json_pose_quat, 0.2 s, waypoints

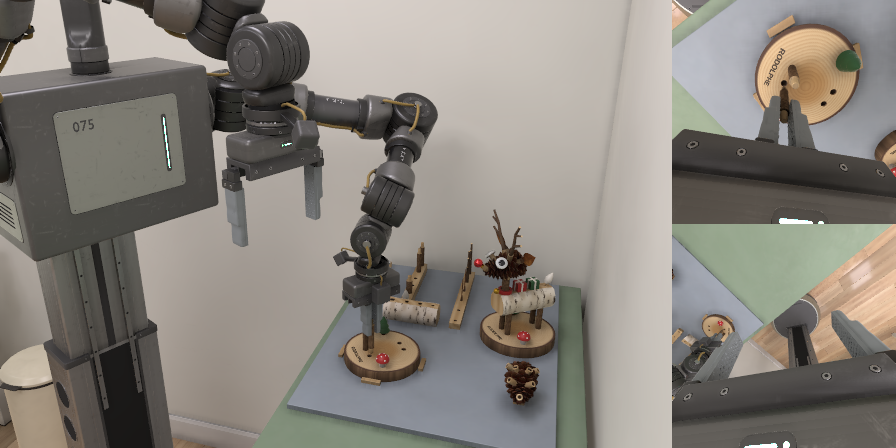R 527 4 1353, 0 0 -100, 0 -100 0, 110. L 354 370 958, 1 0 -100, 22 98 0, 11. Base. Camera 1122 -469 1662, -66 64 -38, 70 71 -2
{"right": {"position": [0.527, 0.004, 1.353], "rotation": [0.000, 1.000, 0.000, 0.000], "gripper": 0.110}, "left": {"position": [0.354, 0.370, 0.958], "rotation": [0.003, 0.111, 0.994, 0.000], "gripper": 0.011}, "base": [0.000, 0.000, 0.000]}

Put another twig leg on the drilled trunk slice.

{"right": {"position": [0.527, 0.004, 1.352]}, "left": {"position": [0.351, 0.371, 0.956], "gripper": 0.008}}
